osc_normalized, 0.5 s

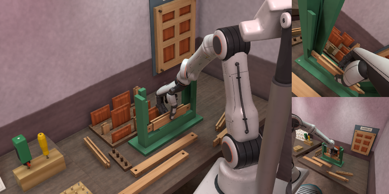R 519 -270 114, -11 5 -99, 98 -15 -12, 17, tips 23 47 178, 30 87 177, 5 85 175, -14 57 94, -30 56 84. Base. Camera -210 906 1133, 49 -67 -55, -83 -56 -5

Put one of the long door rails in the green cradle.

[0.005, 0.000, -0.050, 0.000, 0.000, 0.000, 0.79, -0.020, -0.211, 0.076, 0.006, 0.108, 0.037, -0.006, 0.084, 0.044, 0.000, 0.000, 0.000, 0.000, 0.000, 0.000, 0.000, 0.000, 0.000]
